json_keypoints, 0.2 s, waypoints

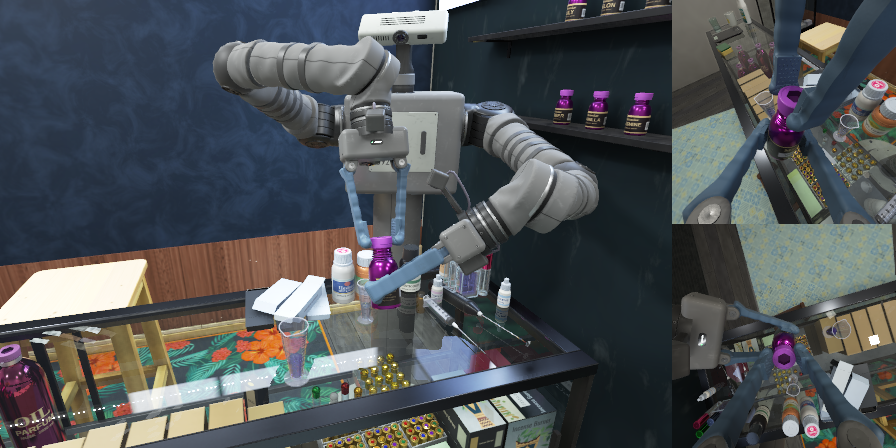R 638 -63 1122, 33 10 -94, 23 -97 -2, 32. L 662 -59 1050, -4 -80 -60, -92 26 -29, 41. Camera 1200 -75 1355, -93 -9 -35, -9 100 -2
{"right": {"points": [599.0, -75.2, 1234.7, 632.1, -38.1, 1122.4, 644.2, -88.6, 1121.4]}, "left": {"points": [666.9, 37.3, 1121.9, 634.0, -50.8, 1041.3, 690.2, -66.9, 1059.1]}}

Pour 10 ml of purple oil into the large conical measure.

{"right": {"points": [599.0, -74.7, 1234.2, 633.0, -42.8, 1121.6, 643.3, -83.4, 1121.0]}, "left": {"points": [666.9, 37.1, 1122.9, 638.2, -52.1, 1043.5, 686.0, -65.8, 1058.6]}}
